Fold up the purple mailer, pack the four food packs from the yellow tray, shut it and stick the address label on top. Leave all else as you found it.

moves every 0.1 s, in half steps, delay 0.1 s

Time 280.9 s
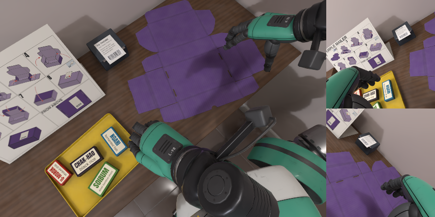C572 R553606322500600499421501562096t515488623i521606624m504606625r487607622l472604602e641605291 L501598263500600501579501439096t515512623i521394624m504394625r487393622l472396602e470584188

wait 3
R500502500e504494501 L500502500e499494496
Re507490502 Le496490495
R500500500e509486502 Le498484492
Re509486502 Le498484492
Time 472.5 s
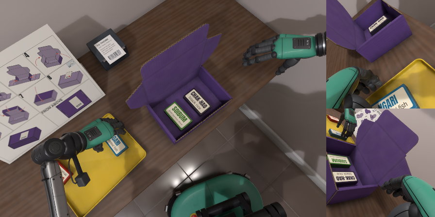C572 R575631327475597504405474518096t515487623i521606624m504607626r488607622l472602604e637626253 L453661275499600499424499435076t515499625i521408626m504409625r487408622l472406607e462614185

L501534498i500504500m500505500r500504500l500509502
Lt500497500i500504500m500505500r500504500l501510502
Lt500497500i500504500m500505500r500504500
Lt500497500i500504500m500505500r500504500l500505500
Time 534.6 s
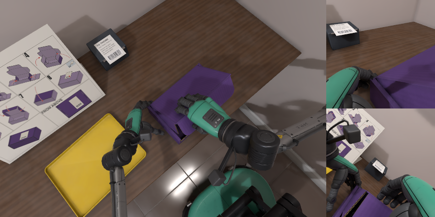C572 R515632286471591528435459564051t515514624i521580625m504580625r488580622l473582609e627610286 L489657295559577524537500407096t515512623i521395624m504394626r488393622l472396602e488606180

R485534519506500505500e499504496
R479528527491500492500
R477524528483500484500
R483514520486500487500
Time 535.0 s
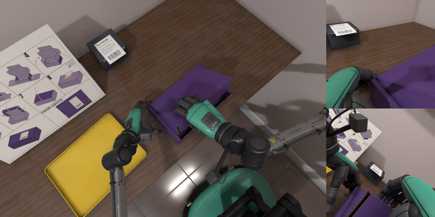C572 R513637289469590530435457563052t515513624i521580625m504580625r488580622l473582609e626610285 L489657295559577524537500407096t515512623i521394624m504394626r488393622l472396602e488606180

hold
Li501500500
Rt500504500
hold
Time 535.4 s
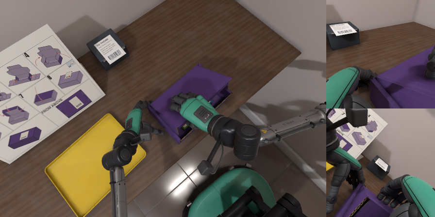C572 R511639291474593525433464565053t514512624i521580625m504580625r488580622l473582609e624609285 L489657295559577524537500407096t515512623i522394624m504394626r488393622l472396602e488606181

Rt500505500
Li500501500
L501500502
Rt501506500 Li499502500
hold
Rm501499500 Li500499500
hold
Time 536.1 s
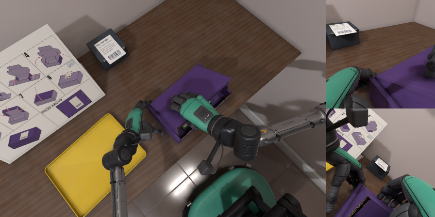C572 R511639291474593525433464565052t515513624i521580625m504580625r488580622l473582609e624609285 L489657295559577524537500407096t515512623i521394624m504394626r488393622l472396602e488606181

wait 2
Rt501506500
Rm500499500
Ri500498500
Li500501500
hold
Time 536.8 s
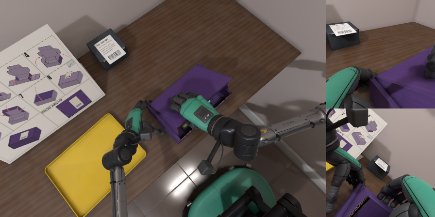C572 R511639291474593525433464565051t515514625i521580625m504580625r488580622l473582609e624609285 L489657295559577524537500407096t515512623i521395624m504394626r488393622l472396602e488606181

Li500501500
R500510500502502499500
R504520499503502503500m499499500
R507528494500500500500t501504499 Li500499500
R512528490494500493500
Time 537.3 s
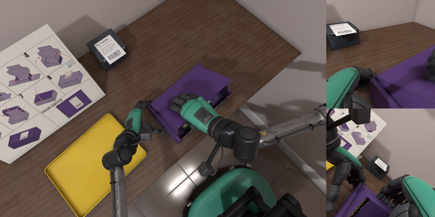C572 R512641290473593526434462565052t515514625i521580625m504581625r488580622l473582609e625610285 L489657295559577524537500407096t515512623i521394624m504394626r488393622l472396602e488606181

R510522491491500490500m500498500 Li500501501
Rt500505500i500497500m500496500 Li500501501
Ri500498500m500498500r500498500l500498500
Rt500510500i500496500m501497500r500496500l500496500
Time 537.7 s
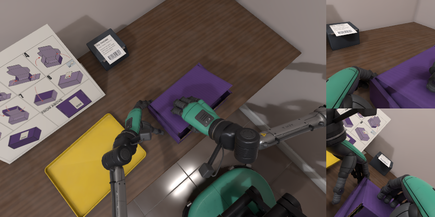C572 R513643289476594523433467566055t516512624i521581625m503583625r488580622l473582609e625611285 L489657295559577524537500407096t515512623i521392623m504394626r488393622l472396602e488606181

Li499503501
R503508497t500509499
R509512489497500497500 Li499503501
R517518480 Li500503501
